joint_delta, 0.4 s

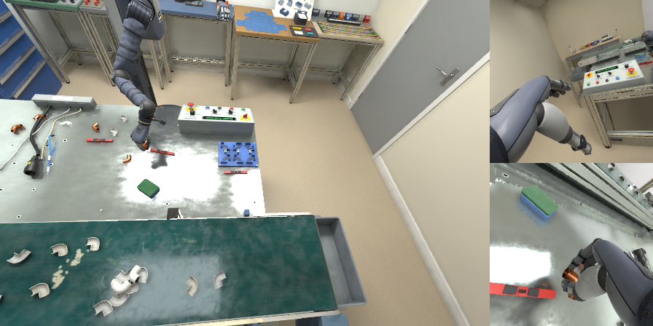R joints -31 29 61 88 6 -83 71, 76 -748 70, 0 0 -100, -52 -85 0, 8, tips 15 32 124, 15 64 125, 7 45 64, -10 42 58, -22 41 52. L joints 41 57 -31 92 127 -71 -48, 502 220 328, -11 -57 -82, -37 78 -50, 96, tips 15 12 123, 21 -106 124, 4 -106 125, -13 -107 122, -28 -104 102. Torso joints 761. Base. Camera 431 -1476 1011, 16 54 -83, 99 -10 13

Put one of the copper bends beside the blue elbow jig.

R500500500501500499500492t501507498i501494498m500500500r500500500l501499501 L499500501500501500499500i500500500m500500500 B625499492
